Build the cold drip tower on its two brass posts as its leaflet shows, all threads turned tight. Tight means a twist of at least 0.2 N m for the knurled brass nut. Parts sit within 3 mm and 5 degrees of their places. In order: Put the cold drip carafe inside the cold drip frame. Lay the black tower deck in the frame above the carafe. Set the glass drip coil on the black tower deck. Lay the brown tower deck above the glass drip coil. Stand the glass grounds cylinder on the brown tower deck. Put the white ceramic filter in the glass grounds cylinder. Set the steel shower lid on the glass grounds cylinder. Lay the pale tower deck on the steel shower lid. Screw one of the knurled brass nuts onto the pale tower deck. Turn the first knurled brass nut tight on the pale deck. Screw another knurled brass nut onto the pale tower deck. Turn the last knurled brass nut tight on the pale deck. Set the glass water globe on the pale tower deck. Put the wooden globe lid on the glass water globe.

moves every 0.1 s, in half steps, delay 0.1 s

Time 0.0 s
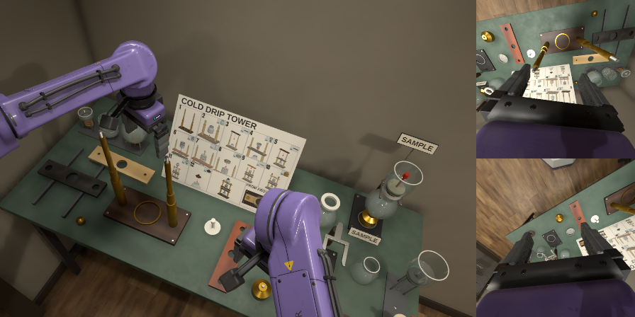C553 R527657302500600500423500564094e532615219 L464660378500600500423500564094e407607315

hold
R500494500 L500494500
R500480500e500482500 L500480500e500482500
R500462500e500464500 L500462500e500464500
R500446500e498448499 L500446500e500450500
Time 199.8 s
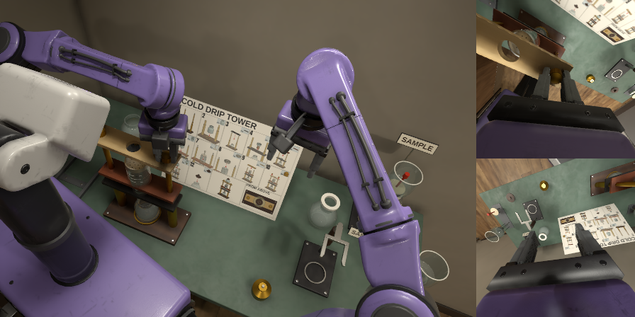C553 R540636350500600500410500544074e560610273 L476668373500600501598500482024e397622401

L499500497497632501500
L499500497499632502500
L499500497500634500500e522550518
L499500497500634500500
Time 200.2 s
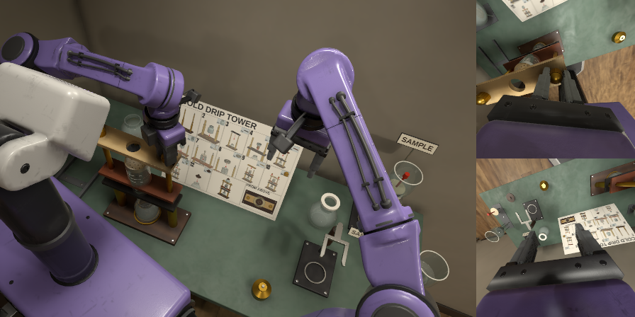C553 R540636350500600500410500544074e560610273 L476668373500600500553500415024e400631405

L499500497500632500500
L499500497500632500500e525554512
L499500497500632500500
L499500497500630500500e522540506
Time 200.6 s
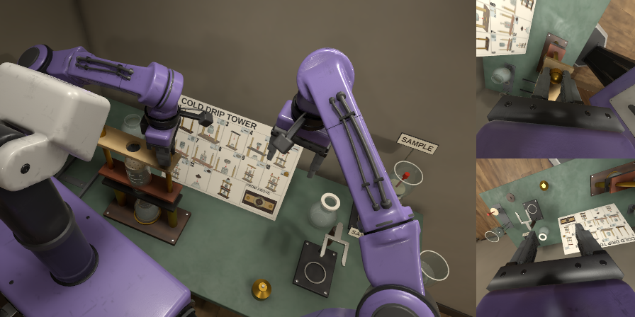C553 R540636350500600500410500544074e560610273 L476668373500600501473501404024e404640408

L499500497500614500500
L499500497499592502500
L499500497499558502500
hold
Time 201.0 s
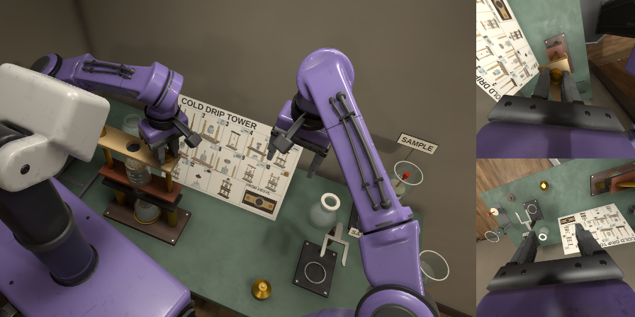C553 R540636350500600500410500544074e560610273 L476668373500600501419500442024e408646409

hold
hold
L499500497498472499511
L499500497498440499500
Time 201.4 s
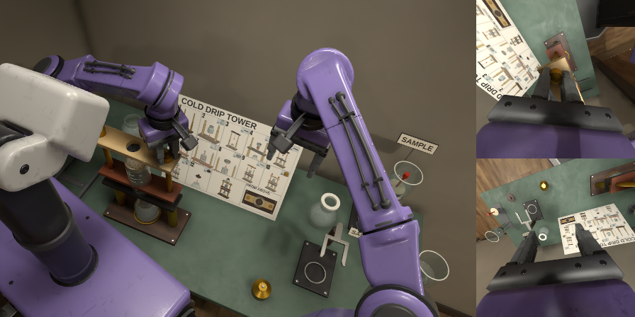C553 R540636350500600500410500544074e560610274 L476668373500600501415500447024e408647409

L500500500500404500500
L500500500500384500500
L500500500500372500500e477454491
L500498500500368500500
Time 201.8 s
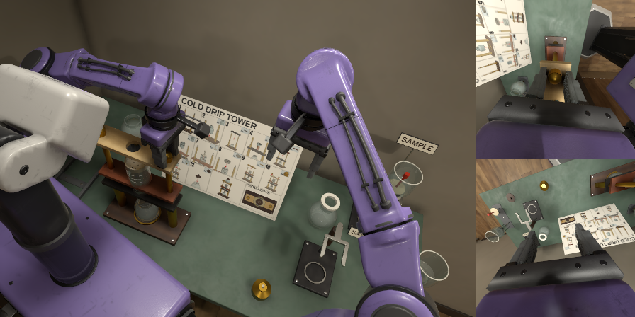C553 R540636350500600500410500544074e560610274 L476669373500600500460500408035e405641408

L500500500500368500500
L500498500500368500500e479452485
L500500500501368498500
L500498500501368498500
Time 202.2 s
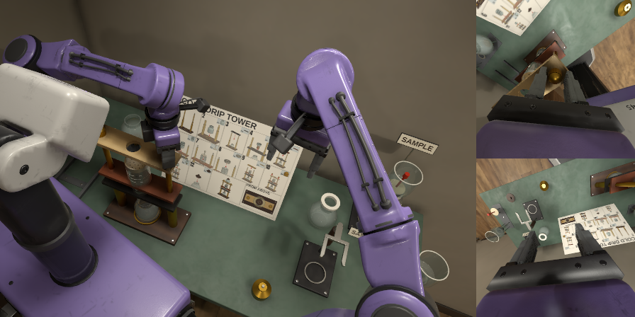C553 R540636350500600500410500544074e560610274 L476669372499600500541500409035e401632406

L500500500501368498500e483452478
L500498500500368500500
L500500500500368500500e485456478
L500498500500366500500
